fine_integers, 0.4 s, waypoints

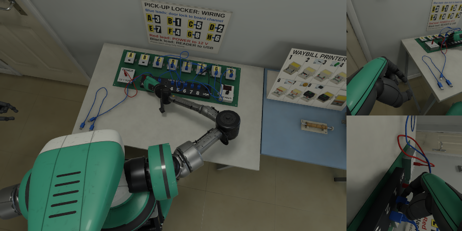R 578 -214 47, 75 -25 -62, 32 95 0, 3, tips 16 36 124, 15 62 126, 7 45 63, -10 43 56, -22 42 51. L 423 431 215, -19 -58 -79, -92 38 -6, 9, tips 15 -29 124, 15 -64 126, 7 -43 74, -10 -40 66, -21 -39 59. Base. Camera 12 -231 1061, 31 -6 -95, -17 -99 0
57828,-21363,4685,3655,22093,-1792,290,1591,3559,12392,1518,6208,12609,682,4489,6298,-1000,4288,5585,-2186,4214,5084,42346,43130,21518,14162,-21551,5432,913,1546,-2932,12398,1525,-6378,12565,651,-4313,7426,-960,-4012,6571,-2138,-3924,5942,0,0,0

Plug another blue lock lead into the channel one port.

55916,-20635,7924,3662,22085,-1798,1025,1619,2822,12321,1520,6855,12521,681,4489,6498,-1000,4188,5685,-2137,4166,5125,42387,43099,21472,14161,-21546,5423,941,1547,-2899,12396,1587,-6439,12567,668,-4334,7399,-962,-4014,6584,-2071,-3908,5900,2,-20,-7
